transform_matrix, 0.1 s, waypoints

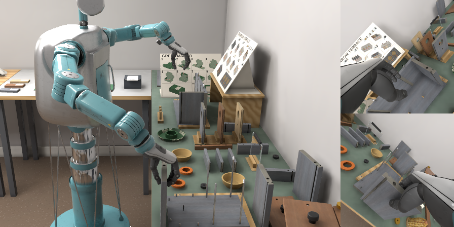R 494 -627 163, 0 0 -100, 99 15 0, 13, tips 16 32 124, 21 60 125, 4 60 125. L 460 309 303, 0 0 -100, -100 0 0, 35, tips 15 -22 125, 21 -72 125, 4 -72 125. Base. Camera 617 -1641 788, -10 93 -36, 99 11 2
right matrix: -0.153 0.988 -0.002 0.494 0.988 0.153 -0.003 -0.627 -0.003 -0.002 -1.000 0.163; gripper: 0.013; thumb: 0.016 0.032 0.124; index: 0.021 0.060 0.125; middle: 0.004 0.060 0.125
left matrix: -0.003 -1.000 0.001 0.460 -1.000 0.003 0.002 0.309 -0.002 -0.001 -1.000 0.303; gripper: 0.035; thumb: 0.015 -0.022 0.125; index: 0.021 -0.072 0.125; middle: 0.004 -0.072 0.125
base: 0.000 0.000 0.000

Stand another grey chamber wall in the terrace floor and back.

right matrix: -0.148 0.989 0.001 0.495 0.989 0.148 -0.003 -0.623 -0.003 0.000 -1.000 0.215; gripper: 0.000; thumb: 0.017 0.048 0.118; index: 0.020 0.048 0.121; middle: 0.004 0.054 0.123
left matrix: -0.004 -1.000 0.001 0.460 -1.000 0.004 0.003 0.310 -0.003 -0.001 -1.000 0.303; gripper: 0.036
